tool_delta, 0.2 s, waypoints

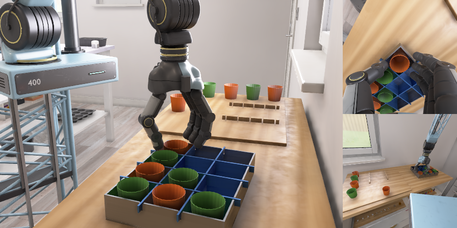R 10 281 739, 2 100 1, 92 -2 38, 64, tips 0 -45 176, 30 43 178, 0 43 179, -30 43 178. Camera 356, 0 29 96, 100 0 0

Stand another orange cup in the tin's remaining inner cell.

R501501483500500500501t500500500i500500500m500501500
